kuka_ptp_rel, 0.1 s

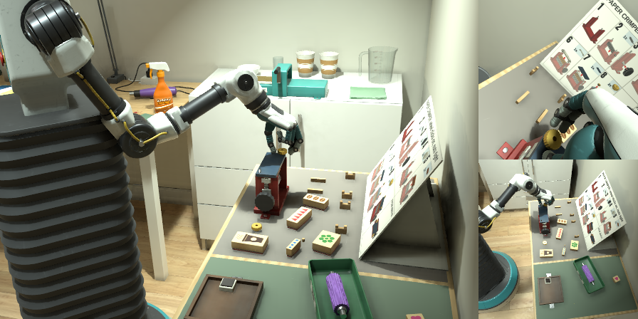R joints 22 -4 91 -21 -81 27, 544 -258 135, -1 0 -100, 87 -49 0, 31, tips 15 23 125, 23 69 125, 6 70 125, -10 41 63, -21 39 57. Torso joints 424. Base. Camera -116 -1439 728, 37 83 -42, 90 -43 -4

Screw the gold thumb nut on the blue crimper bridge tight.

PTP_REL {A1 0.17, A2 3.34, A3 0.82, A4 10.06, A5 -0.55, A6 -10.09}
GRIP(31.5)
SET_little({little_x 0.5, little_y -1.1, little_z 1.0})
